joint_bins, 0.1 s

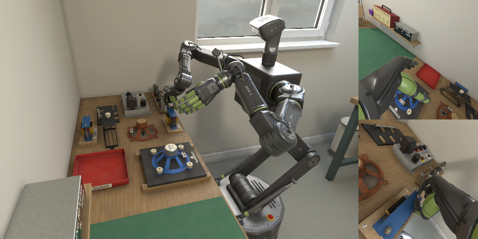R joints 107 34 -113 112 76 -102 143, 456 -212 88, 0 0 -100, 37 -93 0, 7, tips 16 31 106, 19 60 108, 7 45 63, -10 43 56, -22 42 51. L joints 81 48 -50 131 43 -103 133, 499 173 322, 66 -51 -56, -61 -79 1, 96, tips 15 12 123, 21 -106 124, 4 -106 125, -13 -107 122, -28 -104 102. Torso joints 317. Base. Camera 751 970 698, -25 -84 -49, -96 28 2

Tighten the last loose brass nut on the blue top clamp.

128 128 128 128 128 128 128 21 128 128 128 128 128 128 128 128 128 128 128 128 128 128 128 128 128 128 128 128 128 128 255 128 128 128 128 128 128 128 128 128 128 128 128 128 128 128 128 128 128 128
